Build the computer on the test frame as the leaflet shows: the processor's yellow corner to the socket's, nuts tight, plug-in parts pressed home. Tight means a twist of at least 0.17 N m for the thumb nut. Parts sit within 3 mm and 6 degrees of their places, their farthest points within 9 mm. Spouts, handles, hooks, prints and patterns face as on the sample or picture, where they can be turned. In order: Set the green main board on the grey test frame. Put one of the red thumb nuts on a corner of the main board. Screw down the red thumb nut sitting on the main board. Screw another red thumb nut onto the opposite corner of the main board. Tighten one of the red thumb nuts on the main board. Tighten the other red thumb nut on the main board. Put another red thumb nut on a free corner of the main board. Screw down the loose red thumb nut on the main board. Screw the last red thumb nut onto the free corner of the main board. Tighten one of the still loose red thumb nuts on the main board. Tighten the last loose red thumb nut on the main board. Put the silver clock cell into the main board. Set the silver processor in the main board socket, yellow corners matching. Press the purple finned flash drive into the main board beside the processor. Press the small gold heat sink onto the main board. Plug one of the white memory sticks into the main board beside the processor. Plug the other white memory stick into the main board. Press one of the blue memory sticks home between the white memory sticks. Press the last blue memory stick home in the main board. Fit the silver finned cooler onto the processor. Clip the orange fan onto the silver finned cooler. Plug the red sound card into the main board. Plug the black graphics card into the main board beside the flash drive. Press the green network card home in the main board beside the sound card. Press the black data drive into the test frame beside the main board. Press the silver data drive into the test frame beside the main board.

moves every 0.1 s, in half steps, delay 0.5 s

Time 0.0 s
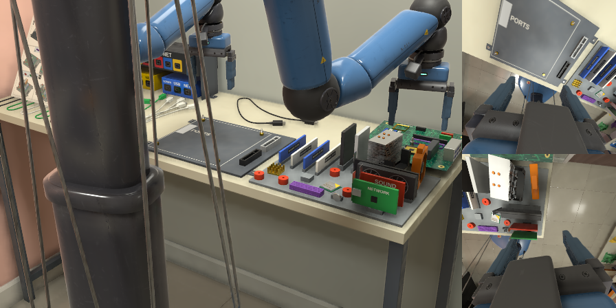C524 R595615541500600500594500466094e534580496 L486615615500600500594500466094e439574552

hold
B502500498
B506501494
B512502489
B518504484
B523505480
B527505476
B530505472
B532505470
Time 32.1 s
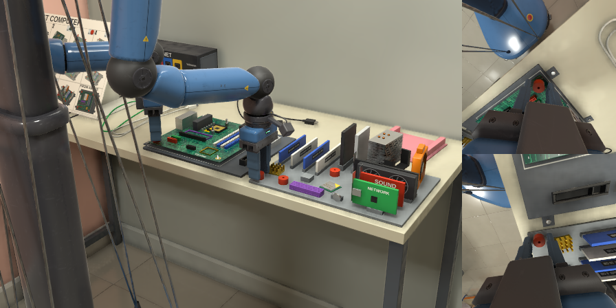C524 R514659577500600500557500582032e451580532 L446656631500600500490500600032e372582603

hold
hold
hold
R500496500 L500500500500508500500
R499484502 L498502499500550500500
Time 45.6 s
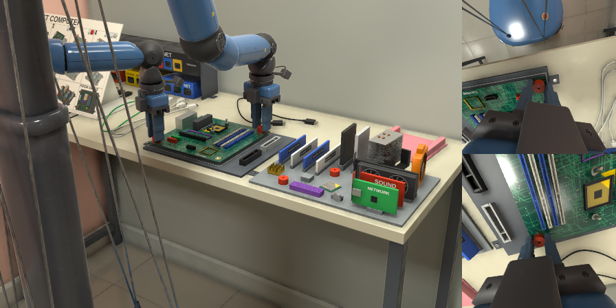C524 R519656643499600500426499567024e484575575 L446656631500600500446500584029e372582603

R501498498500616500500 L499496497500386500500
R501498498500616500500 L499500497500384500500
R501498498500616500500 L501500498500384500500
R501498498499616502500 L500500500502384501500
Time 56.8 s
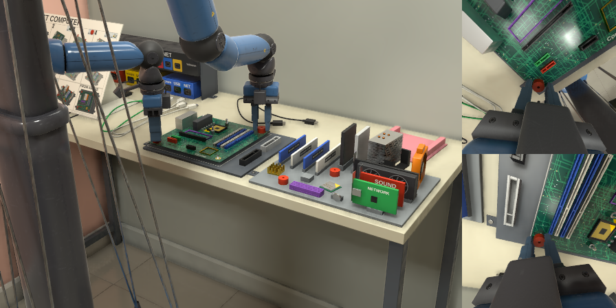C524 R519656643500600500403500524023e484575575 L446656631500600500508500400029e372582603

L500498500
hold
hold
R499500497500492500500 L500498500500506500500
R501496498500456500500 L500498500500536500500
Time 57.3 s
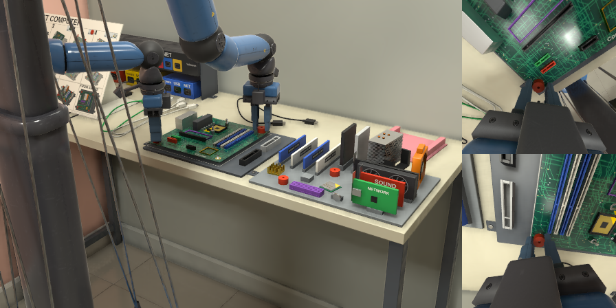C524 R519656643500600500403500526023e484575575 L446656631500600500508500400026e372582603

R500494500500418500500 L500498500500566500500
R500496500500402500500 L500498500500580500500
R498498499500398500500 L498498499500582500500
R498500499500398500500 L498498499500582500500
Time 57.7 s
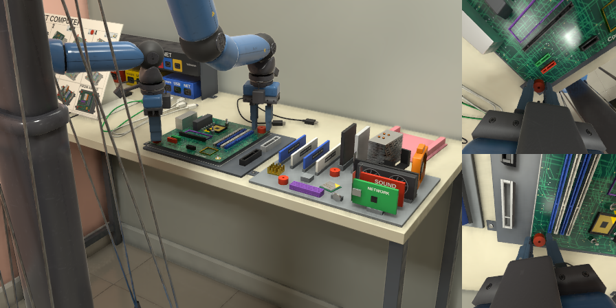C524 R519656643500600500403500525029e484575575 L446656631500600500507500400023e372582603

R500500500500398500500 L498498499500582500500
R500498500500398500500 L498498499500582500500
R500498500500398500500 L500498500500582500500
R498500499500398500500 L500498500500582500500
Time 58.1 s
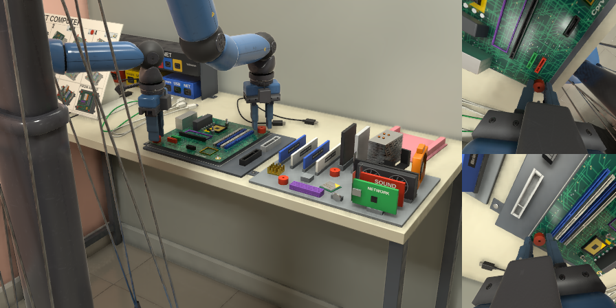C524 R519655643500600500407500464029e484575575 L446656631500600500458500409023e372582603

R498500499500398500500 L498498499500582500500
R500500500500398500500 L498498499500572500500
R500500500500400500500 L498498499500558500500
R500502500500400500500 L498498499500546500500
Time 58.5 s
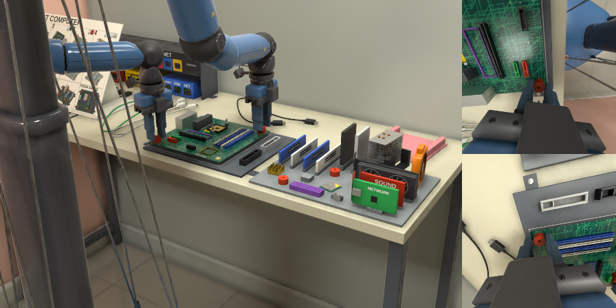C524 R519655643500600500460500409029e484575575 L446656631500600500412500452023e372582603

R499504497500406500500 L498498499500532500500
R499502497500440500500 L498498499500518500500
hold
R500500500
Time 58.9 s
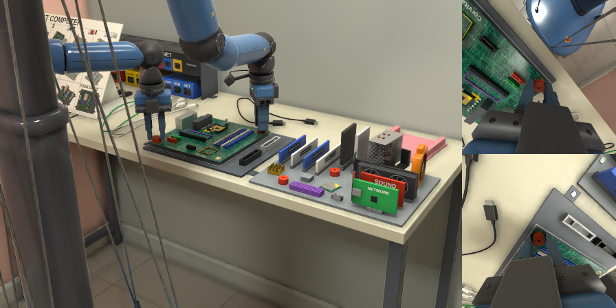C524 R519656643500600500536500407029e484575575 L446656631500600500400500505024e372582603

hold
R500498500500500500487 L498498499499500502510
L498498499499500502506
hold
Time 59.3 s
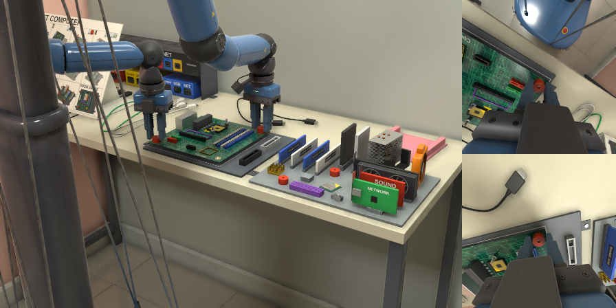C524 R519656643500600500580500440029e484575575 L446656631500600500403500525023e372582603

hold
hold
L501500498
R500500500500506500493 L501498498
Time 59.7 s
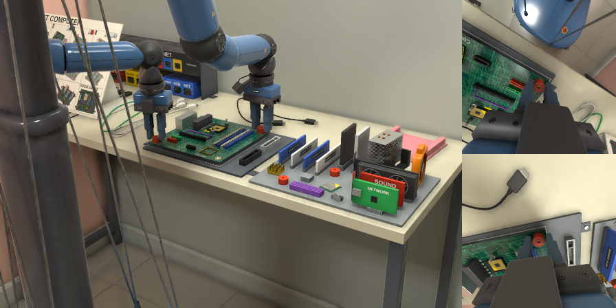C524 R519656643500600500580500440029e484575575 L446656631500600500403500525023e372582603

R500500500500538500500 L500484500
R500500500500572500504 L498470503500498500500
R501500498500584500500 L489460515500484500500
R501500498500586500500 L479458529500466500500
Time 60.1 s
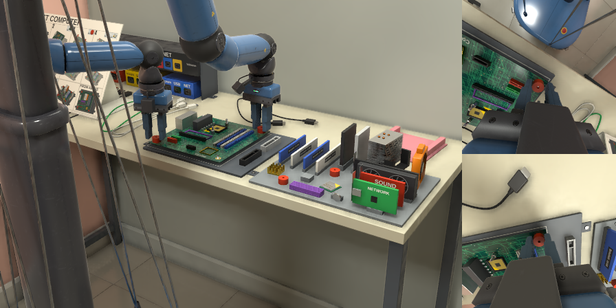C524 R519656643500600500580500440023e484575575 L445656631500600500403500525029e372582603

R501500498500588500500 L464468546500446500500
R501500498500588500500 L452478560500428500500
R501500498500586500500 L446484566502420501500
R501500498500586500500 L447486569502420501500
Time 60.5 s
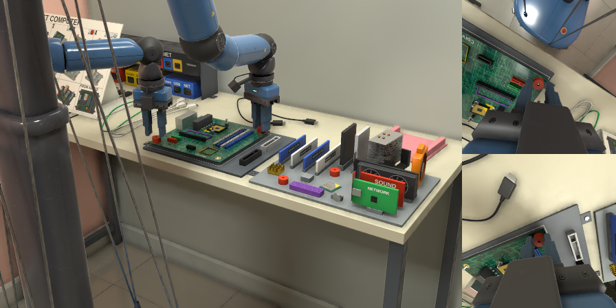C524 R519656643500600500553500415023e484575575 L445651632500600500403500522029e371582603

R501500498499588502500 L450486566502424501500
R501500498499586502500 L455486557502432501500
R501500498500576500500 L464490546502446501500
R501500498500562500500 L473496535500460500500
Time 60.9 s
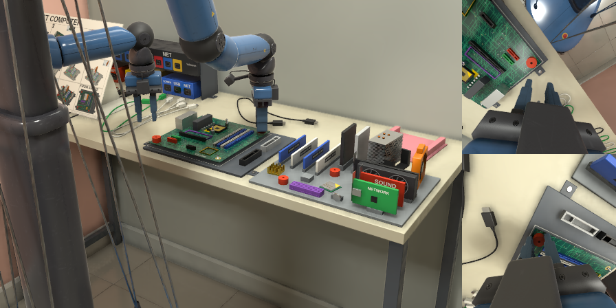C524 R519656644500600500488500401023e484575575 L436645643500600499403500477029e369581599

R501500498500546500500 L484506521500476500500
R500500500500532500500 L493512508501490503500
R500500500500520500500 L499510502501496503500
hold
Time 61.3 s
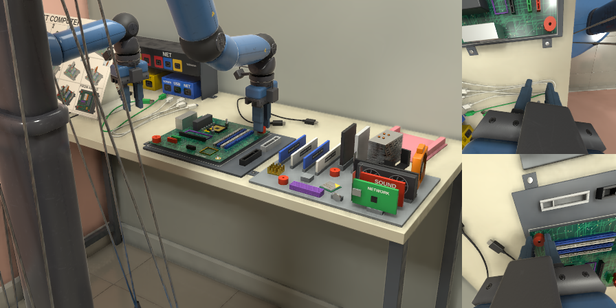C524 R519656644499600500431500428023e484575575 L425642656500600500429500429029e372581597

L500500500
hold
hold
hold
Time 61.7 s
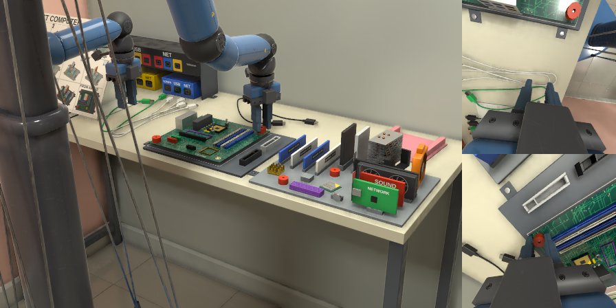C524 R519656643500600500413500451023e484575575 L422643660500600500442500419029e373581598

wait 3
R500500500500536500490
R500500500500568500500
R500500500500568500500
R500500500500558500500
R500500500500544500500 L500500500
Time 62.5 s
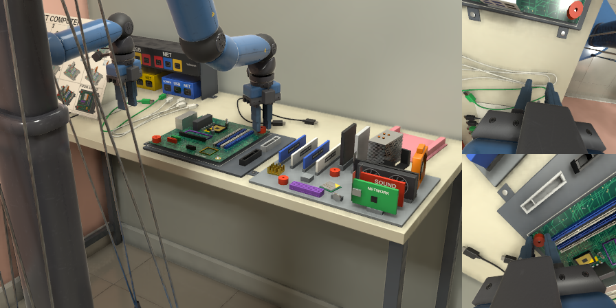C524 R519656643500600500412500453023e484575575 L422644660500600500442500419029e373581598

R500500500499530502500
R500500500499518502500
hold
hold
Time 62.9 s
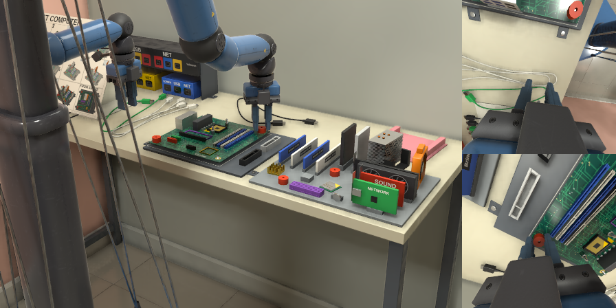C524 R519656643500600501400500497023e484575575 L422644660500600500442500419029e373581598

R501500498500504500510
R501500498500504500509
hold
hold
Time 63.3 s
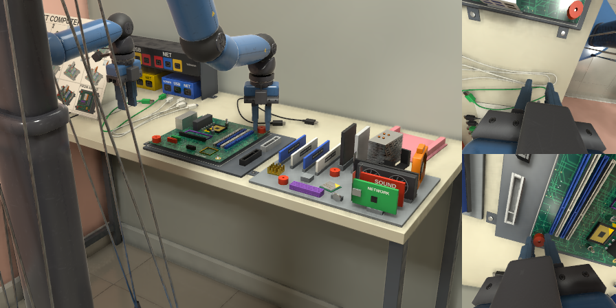C524 R519656643499600500400499509023e484575575 L422644660500600500442500419029e373581598

R500496500
R500484500
R502468497
R513456477500504500500
R527450453500510500500
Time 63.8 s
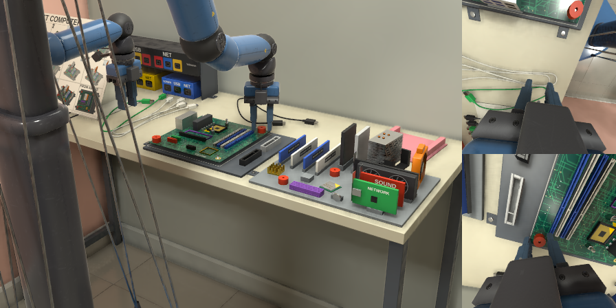C524 R519657643499600500401499511032e484575575 L422644660500600500442500419029e373581598

R545456429500516500500
R558468411500520500500
R563472402498522499500
R561472401498520499500
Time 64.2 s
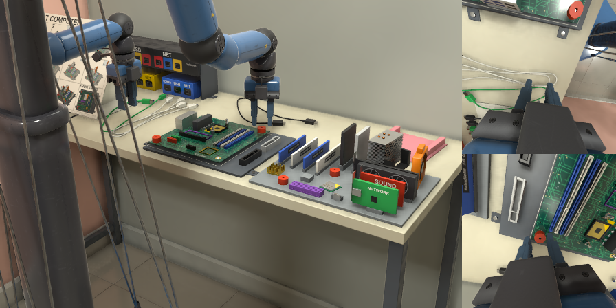C524 R520650641499600500401499512032e483576572 L422644660500600500442500419029e373581598

R561474401498520499500
R563474402498522499500
R564472401500522500500
R564474401499522502500
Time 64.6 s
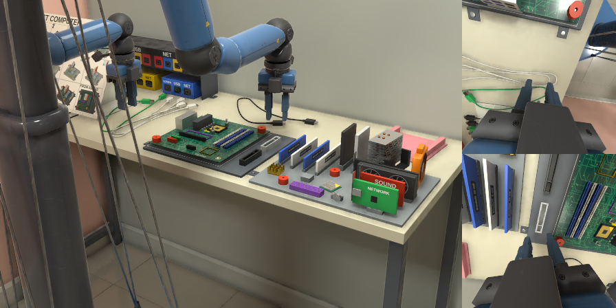C524 R532642623500600501404500527032e482579561 L422644660500600500442500419029e373581598

R562478404497520501500
R558488411498518499500
R546514427498516499500
R534540448498512499500
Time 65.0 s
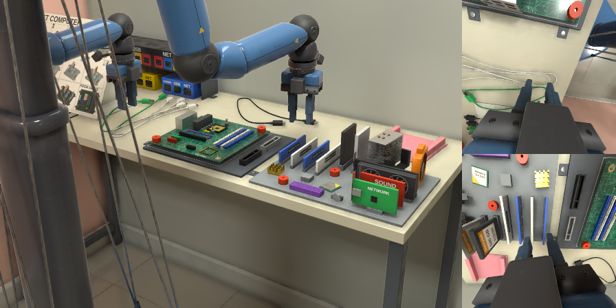C524 R546636601500600501409499542032e481580554 L422644660500600500442500419029e373581598

R520552470498506499500
R507554488
R502552497
R500550500
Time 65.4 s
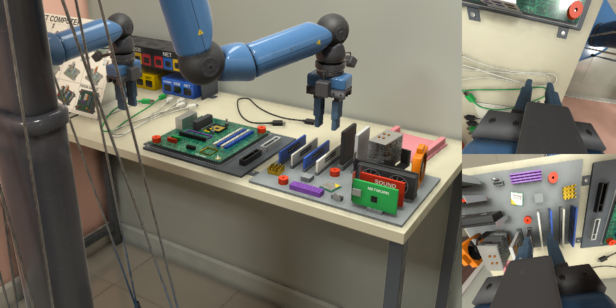C524 R558634582499600501416499554032e485580551 L422644660500600500442500419029e373581598

R500546500
R500542500
R500528500
R500512500
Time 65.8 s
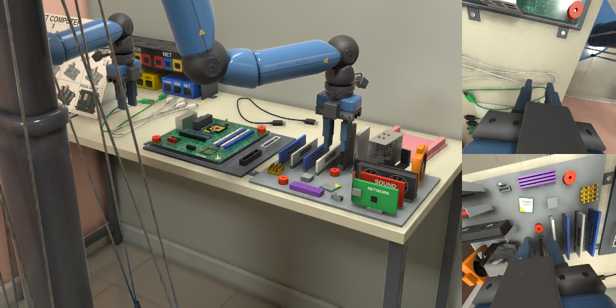C524 R560646578499600500418499557032e486580551 L422644660500600500442500419029e373581598

hold
R500500500
hold
hold
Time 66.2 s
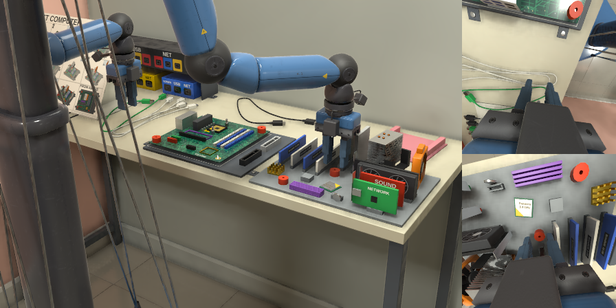C524 R560655578499600500418499557032e487580551 L422644660500600500442500419029e373581598

hold
R497508501500502500500
R497516501
R497518501
R500514500
R500508500
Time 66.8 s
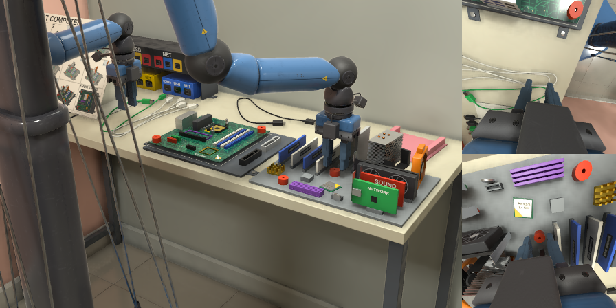C524 R561655578500600500418500557032e488580551 L422644660500600500442500419029e373581598

hold
hold
R500498500501500498484
hold
